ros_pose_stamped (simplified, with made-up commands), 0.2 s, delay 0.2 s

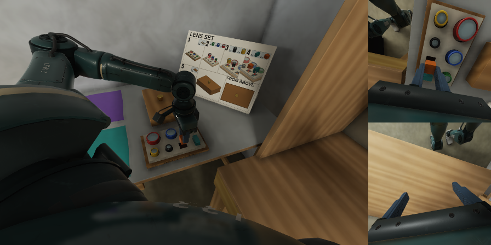R 297 -250 1071, 0 -1 -100, 0 100 -1, 110. L 363 295 927, 0 0 -100, 49 87 0, 25. Base. Head 41 46. Camera 89 54 1372, 52 46 -72, 66 -75 0
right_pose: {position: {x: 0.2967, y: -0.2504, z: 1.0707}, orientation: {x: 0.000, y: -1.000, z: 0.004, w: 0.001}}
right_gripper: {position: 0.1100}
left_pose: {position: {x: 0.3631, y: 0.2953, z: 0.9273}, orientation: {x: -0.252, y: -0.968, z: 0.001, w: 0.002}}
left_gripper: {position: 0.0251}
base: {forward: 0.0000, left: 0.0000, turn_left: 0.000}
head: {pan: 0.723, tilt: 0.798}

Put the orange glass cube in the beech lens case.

right_pose: {position: {x: 0.2971, y: -0.2506, z: 1.0706}, orientation: {x: 0.000, y: -1.000, z: 0.004, w: 0.001}}
left_pose: {position: {x: 0.3588, y: 0.2984, z: 0.9097}, orientation: {x: -0.251, y: -0.968, z: -0.002, w: 0.004}}
left_gripper: {position: 0.0203}
